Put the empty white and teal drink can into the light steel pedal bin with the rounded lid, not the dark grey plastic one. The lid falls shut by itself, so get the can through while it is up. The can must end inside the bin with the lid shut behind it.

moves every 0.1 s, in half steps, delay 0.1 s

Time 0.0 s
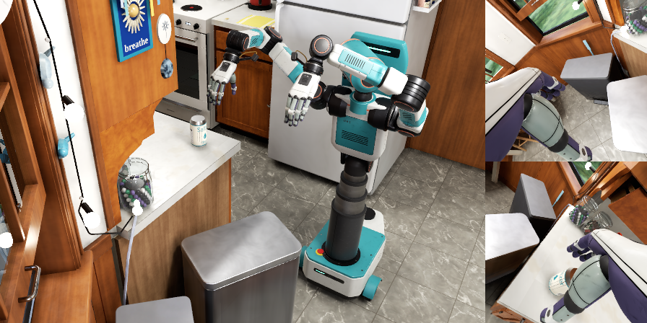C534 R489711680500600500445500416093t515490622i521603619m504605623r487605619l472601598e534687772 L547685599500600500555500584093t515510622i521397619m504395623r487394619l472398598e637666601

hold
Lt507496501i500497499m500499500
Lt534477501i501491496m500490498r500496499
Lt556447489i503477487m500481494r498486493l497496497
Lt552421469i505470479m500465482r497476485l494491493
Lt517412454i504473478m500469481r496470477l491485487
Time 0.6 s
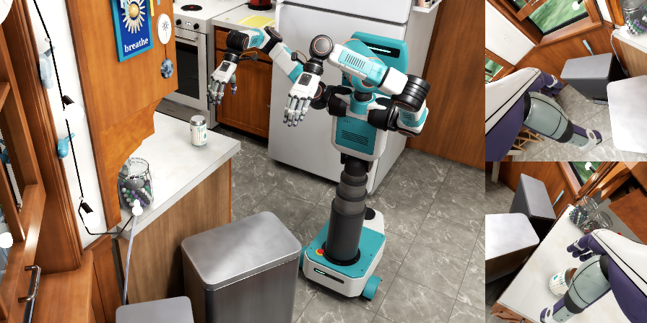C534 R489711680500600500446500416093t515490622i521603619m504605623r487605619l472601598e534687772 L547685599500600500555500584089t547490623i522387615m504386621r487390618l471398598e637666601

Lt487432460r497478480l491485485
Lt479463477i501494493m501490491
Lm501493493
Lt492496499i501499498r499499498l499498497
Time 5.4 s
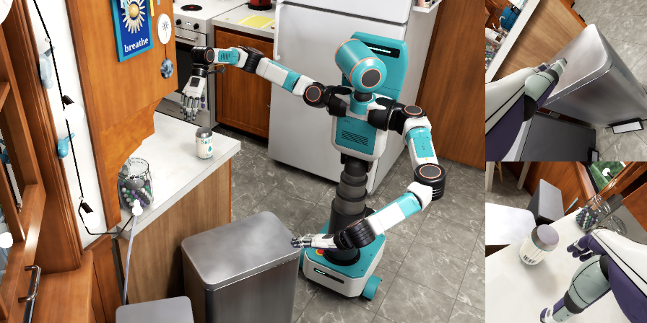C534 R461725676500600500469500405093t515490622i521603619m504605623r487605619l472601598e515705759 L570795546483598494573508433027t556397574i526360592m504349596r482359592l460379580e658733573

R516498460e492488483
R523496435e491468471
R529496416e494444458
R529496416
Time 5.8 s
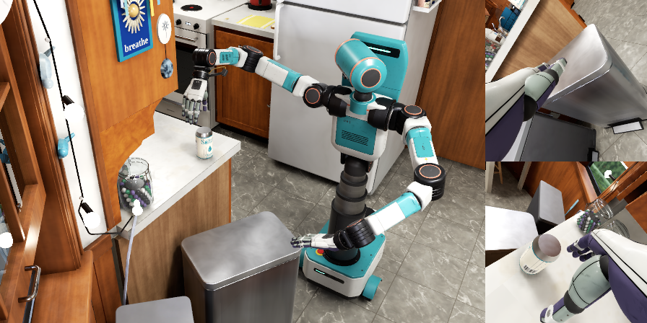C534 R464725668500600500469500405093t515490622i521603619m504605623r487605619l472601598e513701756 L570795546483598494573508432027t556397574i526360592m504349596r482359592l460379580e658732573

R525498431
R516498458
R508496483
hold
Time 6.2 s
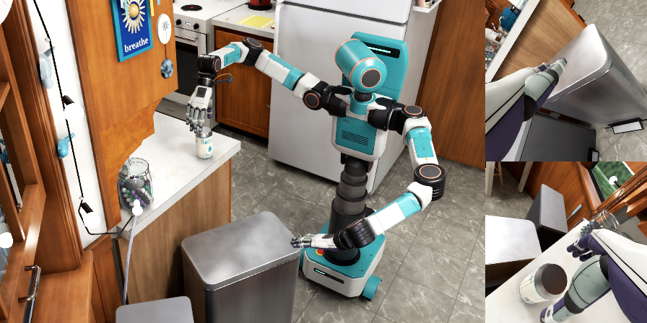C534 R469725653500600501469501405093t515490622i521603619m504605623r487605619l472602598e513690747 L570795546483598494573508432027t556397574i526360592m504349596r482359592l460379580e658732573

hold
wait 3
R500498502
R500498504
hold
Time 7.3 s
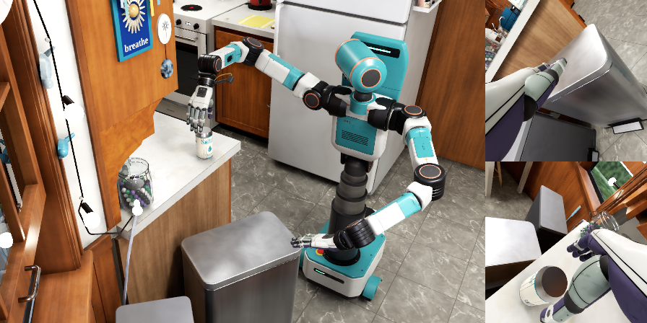C534 R470725653500600500469500405093t515490622i521603619m504605623r487605619l472601598e513690748 L570796546483598494573508432027t556397574i526360592m504349596r482359592l460379580e658732573

R500564502t500510500i500491503m500490500r500490500l500493504 L492578501
R500560502t500511500i500490503m500489500r500489500l500494503 L488584503
R502546502t500511500i500489502m500489500r500489500l501493503 L487590507
R500532500t500511500i500489501m500489500r500489500l501492503 L485592510
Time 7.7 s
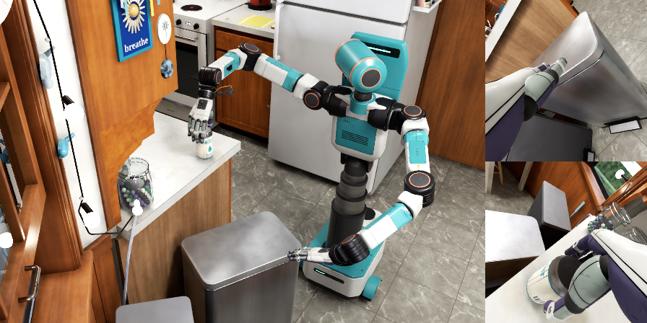C534 R470739653500600500469500405077t515501622i521593622m504594623r488594620l472594602e511697750 L568814546483598494573508432027t556397574i526360592m504349596r482359592l460379580e653742575

R500518500t500510500i500489501m500489500r500489500l501491503 L482590516
Rt500508500i500494500m500495500r500496500l500491503 L480584522
R500502502t500496500i500498500m500500499r500496500l500497501 L483568526
Rt500502500i500496500m500499500r500496500l500497501 L485550526
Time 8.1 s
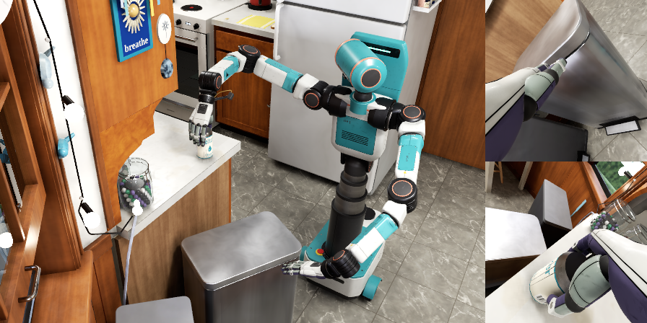C534 R470742653500600500469500405061t515508622i521584623m504585623r488583620l472584606e511700750 L564833551483598494573508432027t556397574i526360592m504349596r482359592l460379580e643754581

Rt501509499i499494500m500497499l500498501 L486530524
Rt501515499i499493500m500496500 L488516523
L492506517
Rt500516498i500488500m500492500r500497500l500496501 L495500513
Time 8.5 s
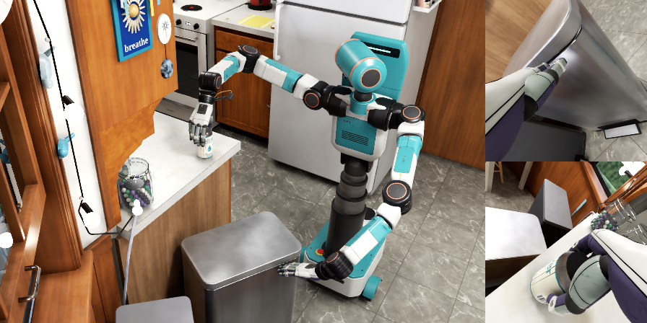C534 R470742653500600500469500405060t515509622i521583623m504585623r488579620l472581606e510700750 L561839556483598494573508432027t556397574i526360592m504350596r482359592l460379580e640758584

Rr500496500l500495501
hold
R500500500 Lm502498497
hold
R502498500 Lm502497496
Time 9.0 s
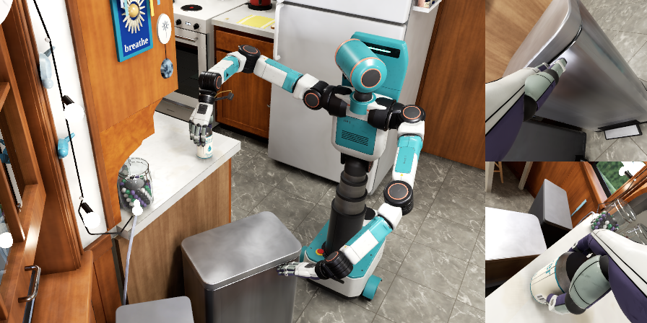C534 R470742653500600500469500405059t515509623i521582623m504584623r487577620l472576607e510700750 L561839556483598494573509433026t556397574i526360592m503351598r482359592l460379580e641758584

R502488502498498500500 L498492504
R506478501496498500500 L498484504
R518468500492496499500e505502512 L498478502m502497495
R532464499488494499500 L498476504m502496494
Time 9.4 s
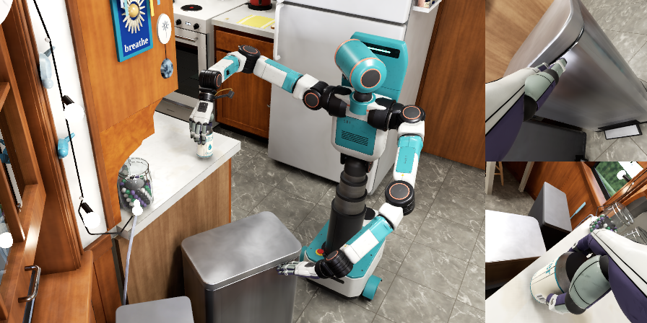C534 R470740653500600499470499405059t516509623i521583623m504584623r487577620l472576607e511700750 L561838556483598494574508433026t556397574i526360592m504351599r482359592l460379580e642757583

R542466494484492498500 L498472504m502498496
R549474489481490496500 L496468504i501498499m503496494
R557478484479490494500e502538518 L496456504m503497495
R565482483477488492500e510514521 L497444508m503497496
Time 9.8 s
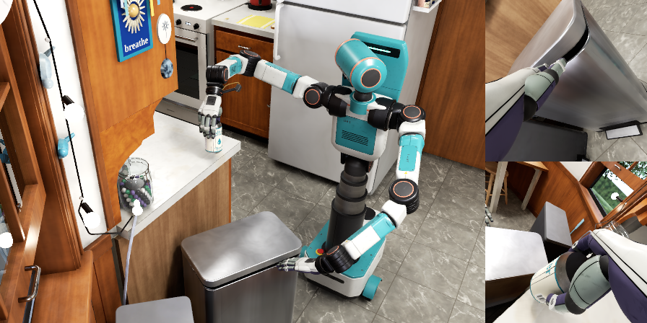C534 R479733651502599487475488404059t516509623i521583623m504584623r487577620l472576607e511707755 L561833556484598494574508433024t556397574i526362594m504353600r482359592l460379580e644754581

R571488482477486492500e517496526 L494434515m502497496
R573494484475484491500t499516498 L488428519i501498497m502495495
R577498482475484489500 L479422528500504502500i501497496m502495494
R578502478477486488500 L470418535i501497496
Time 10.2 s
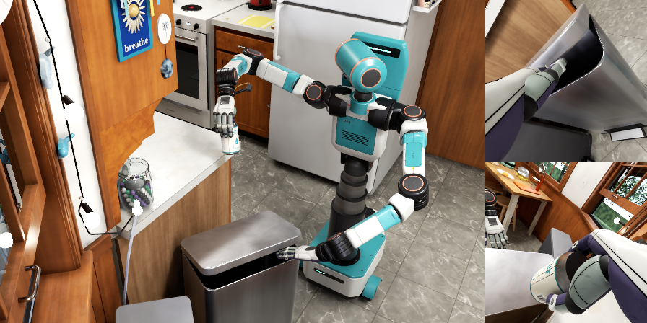C534 R496730646511594468486470406059t515509623i521582623m504584623r487577620l472576607e515707760 L559818559483598493574508433024t556397574i527361594m505353599r482359592l460379580e649746577

R578506476478486486500 L462416536500504500500i501498497m501496496
R578508474478484486500 L456418539500504500500i500499499m500496496
R575514472479482488500 L450424542500506500500
R573518472479482488500 L444430544502506500500m499497497
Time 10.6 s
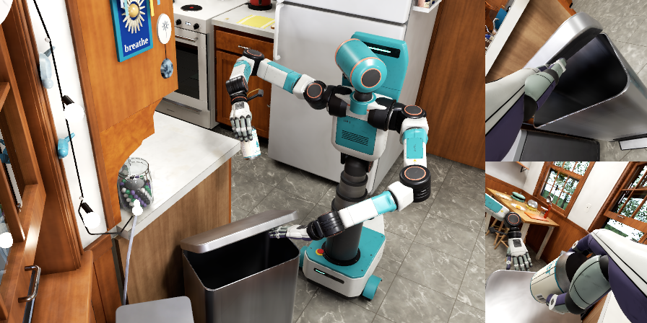C534 R514732639524586455493455411059t515509623i521582623m504584623r487577620l472576607e516708762 L550801567483598493572508431027t556397574i527358591m506350597r482359592l460379580e648736575

R571522472481482490500t499516497 L443436546502504500500
R571524472483482490500 L443442548500504502500m498497496e457462511
R569530471487484491500 L447450550500504502500m498496495
R567534469489486493500 L453458547500504500500
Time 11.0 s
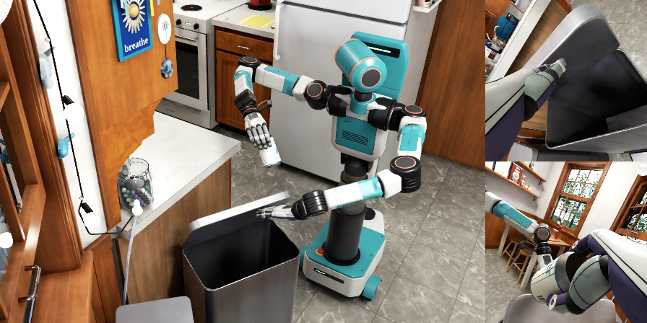C534 R530737632537577448501443418059t515509623i521582623m504584623r487577620l472576607e512715759 L538788577483598494569508428028t556397574i527358591m505349596r482359592l460379580e639727577

R561534469493490495500 L464470540m499496495
R548528475496494496500 L475478529
R529516487498496498500 L490488515
L497496506m499499499
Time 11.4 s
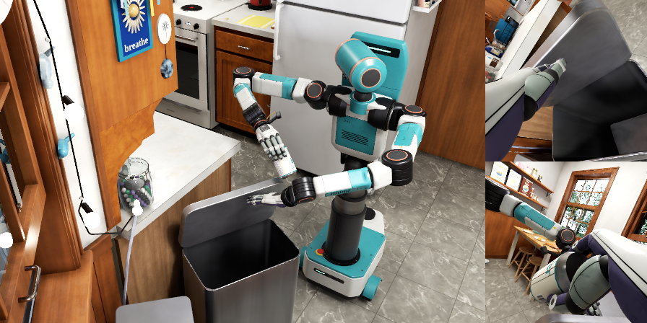C534 R541743626542573447504440420059t515509623i521582623m504584623r487577620l472576607e507725751 L531782584483598495568508427029t556397574i527358591m504347593r482359592l460379580e632723579

hold
Lm500501501
hold
Lm500501502
Lm500503503
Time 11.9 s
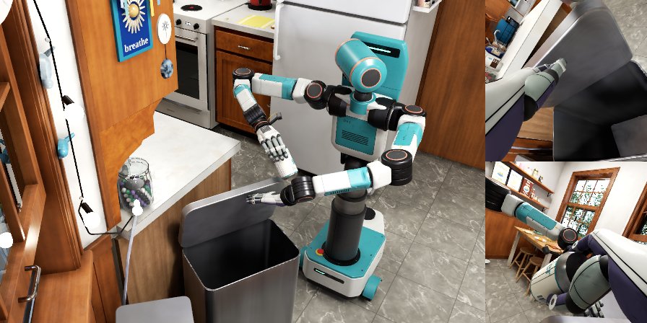C534 R543744626543573447504440420059t515509623i521582623m504584623r487577620l472576607e507725750 L531782585483598495568508427029t556397574i527358591m504347593r482359592l460379580e631723580

Lm500503504
L502498500
L500500502m501502501
L498498502m501500500
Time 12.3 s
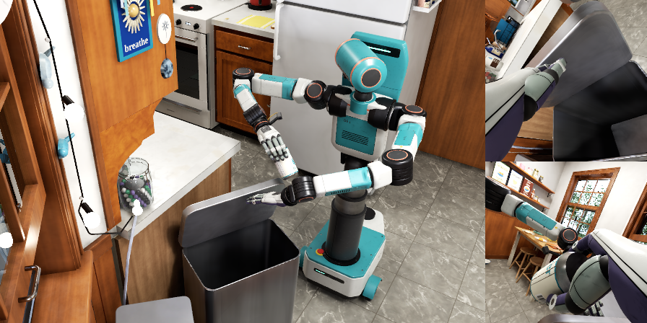C534 R543744626543573447504440420059t515509623i521582623m504584623r487577620l472576607e507725750 L531782585483598495568508427027t556397574i527358591m503351598r482359592l460379580e632723580

R508502497502500502500
R525514485507496505500
R542522475511494509500
R553538470511494513500 Lm500498498
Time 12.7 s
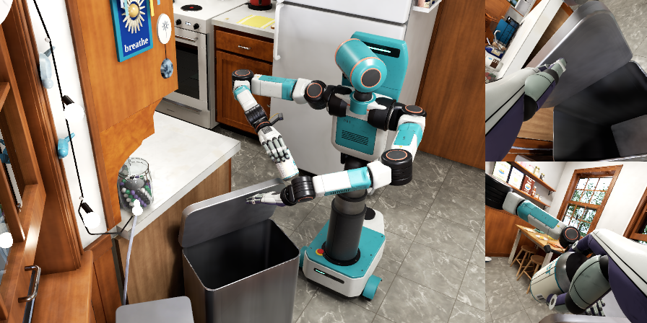C534 R544744625542574448505441420059t515509623i521582623m504584623r487577620l472576607e506728748 L531782585483598495568508427026t556397574i527359591m504352598r482359592l460379580e631723580

R561558465512494517500
R558572464512496519500
R555580464510498519500t498516497 Lm500498498
R547586469506502521500
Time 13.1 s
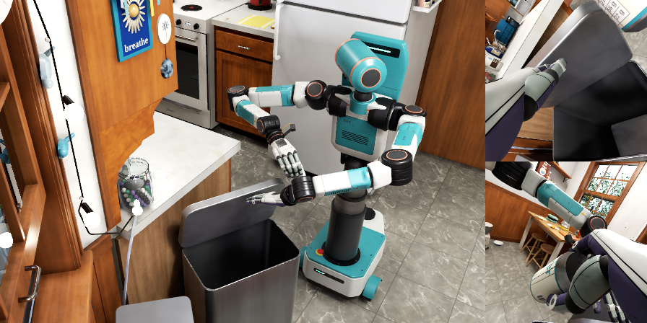C534 R557758617535584459516451414059t515509623i521582623m504584623r487577620l472576607e502741732 L531782585483598495568508427027t556397574i527359591m504351598r482359592l460379580e632723580

R541588469504506522500
R531586469504514522500
R520578466503522524500
R509564469501528524500
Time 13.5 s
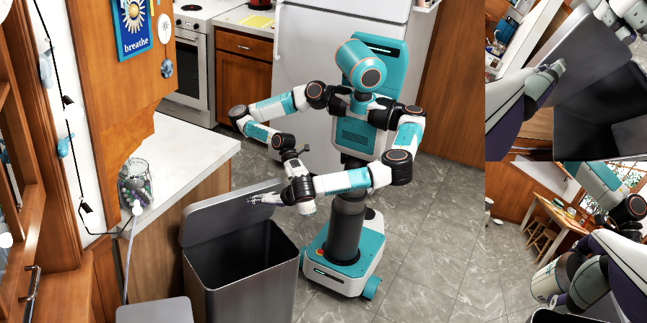C534 R565778610520590462519458411059t514509623i521582623m504584623r487577620l472576607e506758718 L531782585483598495568508427027t556397574i527359591m504350597r482359592l460379580e632722579

R499550472500532522500
R489540473498532520500
R485536475498532518500 Lm501500499
R479536476500534516500
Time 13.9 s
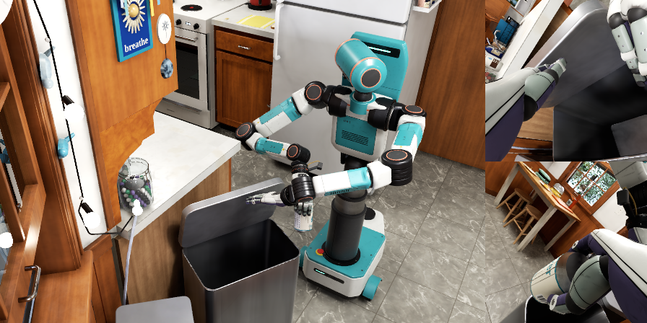C534 R565790604497592461505461408059t514509623i521582623m504584623r487577620l472576607e515774709 L531782585483598495568508427027t556397574i527359591m504350597r482359592l460379580e631722580

R473536477499534514500 Lm501499498
R468540479498534514500 Lm500500499
R462544480497534512500e534530480 Lm500501500
R458548480499536510500t500516497m501492499e530526481
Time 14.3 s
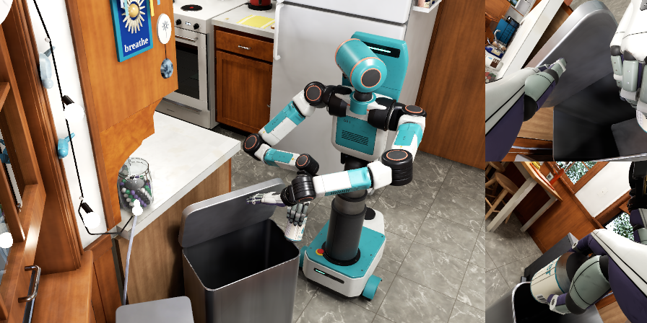C534 R558798599477590463485460410059t514509623i521582623m504584623r487577620l472576607e524784703 L531782585483598495568508427027t556397574i527359591m505351597r482359592l460379580e632723580

R452552481501536508500 Lm500499499
R448560483503536506500 Lm500500501
R444564484502536504500 Lm500499500
R444568484502536500500
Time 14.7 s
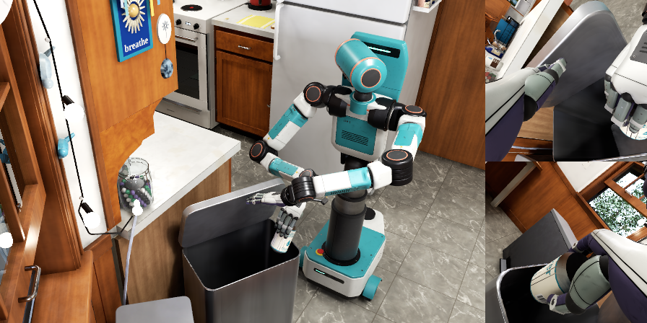C534 R547811595463589473463459417059t514509623i521582623m504584623r487577620l472576607e531790699 L531782585483598495568508427026t556397574i527359591m505351597r482359592l460379580e632723579

R448572483504536498500e531516473 Lm500501501
R456572481506536495500e534512462 Lm499500500
R464568480507534491500e537512454 Lm500498499
R476558482509528491500
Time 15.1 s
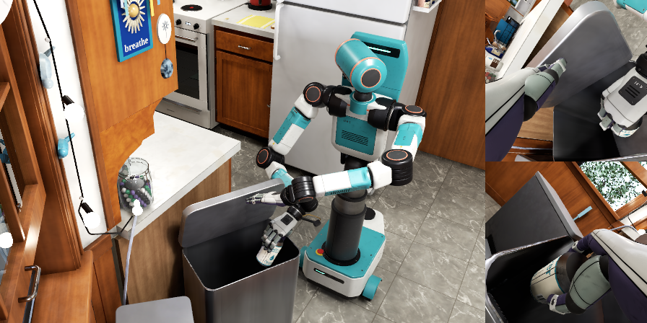C534 R535827591458590487441462429059t514509623i521582623m504584623r487577620l472576607e538794693 L531782585483598495568508427026t556397574i527359591m504352598r482359592l460379580e632722579

R487542487507520491500 Lm500499499
R495522492504510496500t501516497
R500506498500504498500 Lm500501500
Lm500499498
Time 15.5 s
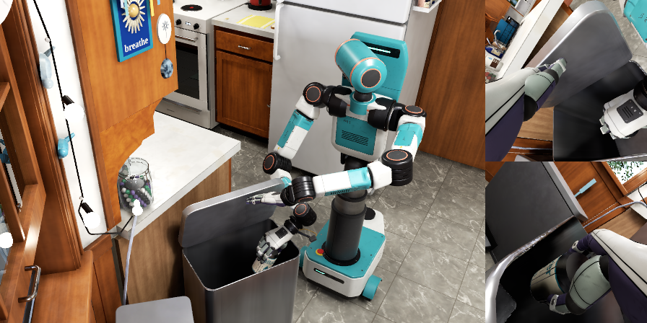C534 R532837589463593498428470437059t514509623i521582623m504584623r487577620l472576607e544795685 L531782585483598495568508427027t556397574i527359591m504351598r482359592l460379580e632723579

R500498500500500500500
Rt500514498i499490500m500493499
R500496500t500506499i500495500m500497499r500499500 Lm500499499
R500494500t500499500i501500500m500501500r500501500
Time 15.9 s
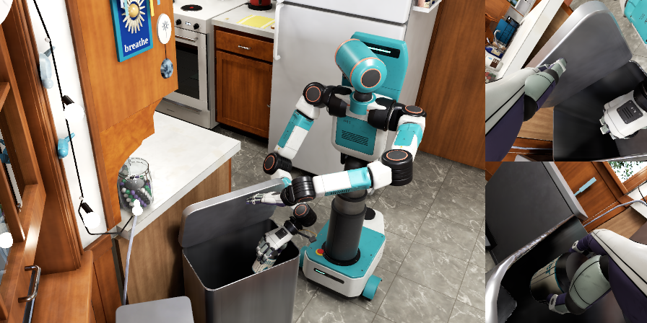C534 R531837588463593498428470438059t515509623i521583623m504584623r487577620l472576607e545795685 L531782585483598495568508427027t556397574i527359591m504351597r482359592l460379580e632723579

R502482500i500501500l500501500
R504470502500498502500m500501500r500501500
R512454501502496504500t500499500i499501500m500501500r500502500l500502500 Lm501499499
R520438500507492505500t500498500i500502500m500502500r500503500l500503499 Lm501499499
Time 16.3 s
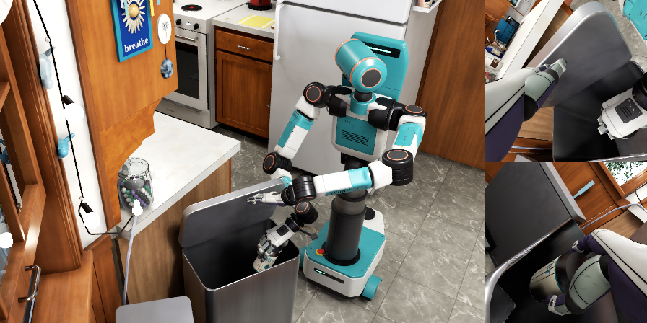C534 R532832588462593498429469437063t516507623i521584623m504586623r487578620l472577607e544795685 L531782585483598495568508427027t556397574i527359591m504351598r482359592l460379580e632723580

R532432501507488507500t500494499i500505500m500505500r500507500l500507499e488486485 L507506493
R545438503507486507500t500493499i500508499m500508500r500512500l500511497 L518514478m501500500
R559452504509484505500t500493499i500510498m500510500r500515499l500515495 L530526463500498500500
R573464508508480503500t499493500i500510498m500511500r500515499 L542536455
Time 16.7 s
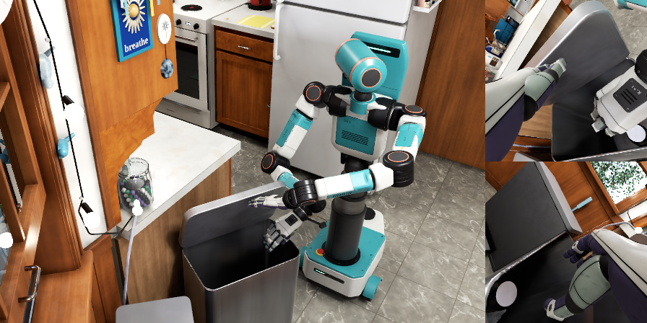C534 R539819588458591498435469430073t516502623i521589623m504590623r487585620l472584606e542792683 L532783583483598495568508427027t556397574i527359591m505351597r482359592l460379580e633724579

R586480515504478502500t500492499i500510497m500511499r500510500l500511495 L553544450500496500500
R596496518502478498500t500492500i500508498r500510500l500508496 L559550451500496500500m499499499
R599508522501480494500m500505500l500506497e524514503 L559558453500496500500
R597510522501480494500m500502500 L558564456500496500500m499500500
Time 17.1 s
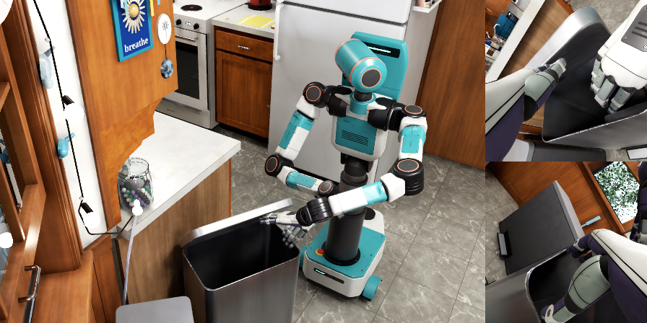C534 R560815591458591494449472419093t515492622i521602619m504604623r487603620l472599600e546795682 L545795571483598495570508429027t556397574i527359591m505351598r482359592l460379580e641730576

R590500519501478492500 L552572460500496500500i500501500m500499499
R580486514501478492500 L548578463500496500500i500501500
R557476508501482494500 L539584468500496500500i500500499
R534468500502486498500 L529586475i500501501
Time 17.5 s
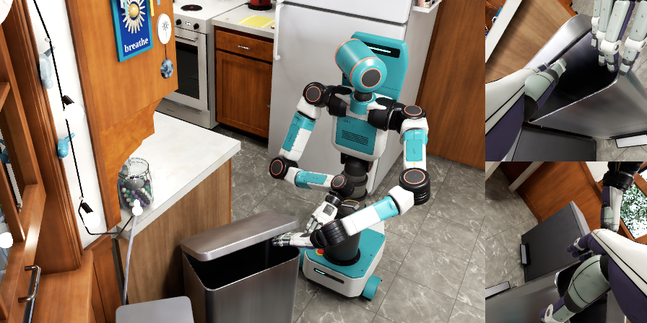C534 R579814595465593489461475411093t515490622i521603619m504605623r487605619l472601599e551797682 L556812562483598494572508431026t556397574i527360592m504351598r482359592l460379580e648739576

R516474498 L520578482i500500501
R504488502500498500500 L511566489
L505552491m501498498
L503542494i500499499m501498497
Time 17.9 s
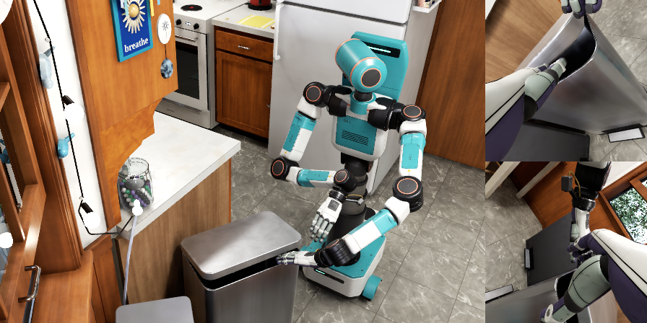C534 R582810595466593488465475409093t515490622i521603619m504605623r487605619l472601599e553797681 L560829558484598494573508432025t556397574i527361593m504352599r482359592l460379580e646750579

L504528496
L504518498m501499499
L502512498
L500508500
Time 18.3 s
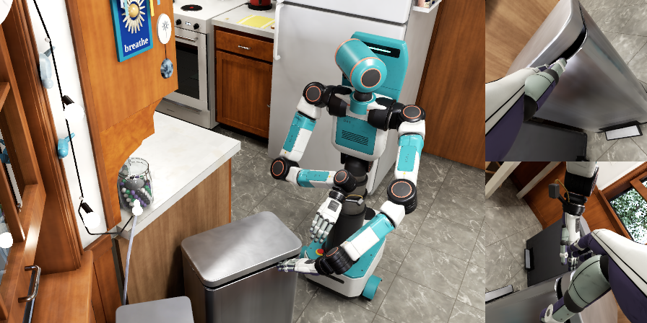C534 R582810594466593488466475409093t515490622i521603619m504605623r487605619l472601599e552797680 L561835556484598494573508432026t556397574i527360593m505351599r482359592l460379580e643755582

L498508502i500500499m500499499
L498508502
L503506494i500499498m499498497
L508506485i500499499m499498497
